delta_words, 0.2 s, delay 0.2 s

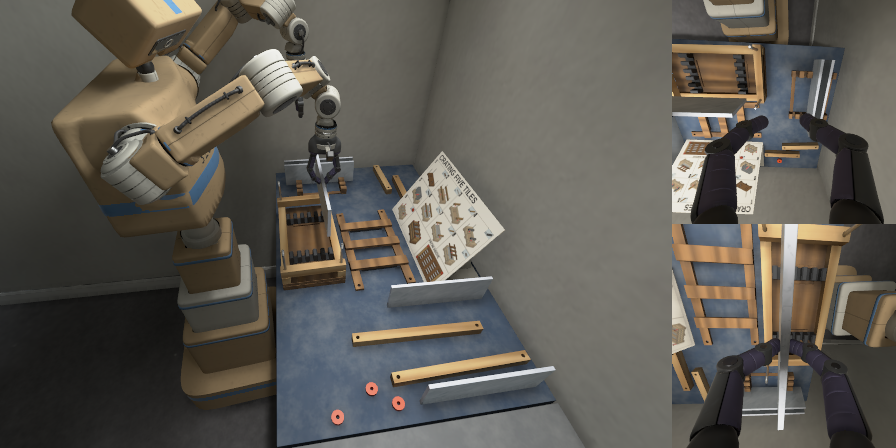R -31 537 785, -7 100 -1, -98 -7 -16, 3, tips 0 -10 145, 0 10 146. L -117 427 1037, 0 100 0, -23 0 97, 36, tips 0 27 146, 0 -26 146. Base. Camera 821, 1 68 74, 100 -2 0

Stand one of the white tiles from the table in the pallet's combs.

R down 47 near 2 tipaway 0 close 3t500524486i500463474 L right 0 tipaway 0i500500500
